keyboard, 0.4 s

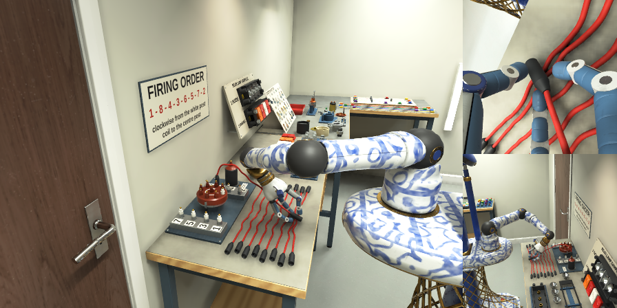R 202 597 911, 59 79 -19, -74 62 26, 30, tips 0 -23 147, 20 12 147, -20 12 147. Base. Camera 623, -1 37 93, 100 3 0

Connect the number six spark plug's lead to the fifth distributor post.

> x11 thumb 0 5 -1 index -5 -3 0 middle 5 -3 0
